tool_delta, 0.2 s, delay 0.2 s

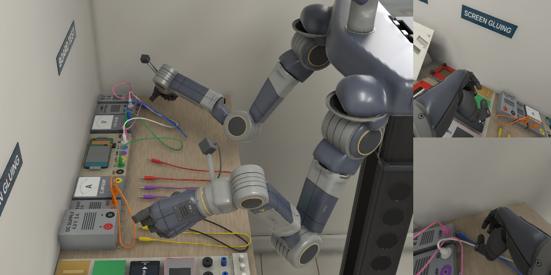R -170 942 1687, -49 82 30, 55 2 84, 6, tips 18 32 106, 18 62 108, 6 43 74, -10 40 67, -22 39 59. L -114 756 871, -52 59 62, 76 0 65, 14, tips 17 -27 106, 17 -68 108, 6 -44 74, -10 -40 66, -21 -39 60. Base. Camera 999, 0 55 84, 100 -1 0

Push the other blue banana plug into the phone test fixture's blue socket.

R521512529506489491501t500499500i500500500m500500500r500500500l500500500 L500500500500500500501t499500500i500500500m500500500r500500500l500500500 B500500500
